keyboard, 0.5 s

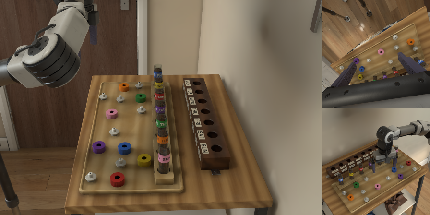R -220 440 1052, 0 100 0, 25 0 97, 110. Base. Camera 696, 1 53 85, 100 -2 0

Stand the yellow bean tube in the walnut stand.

B 14 78 0.1
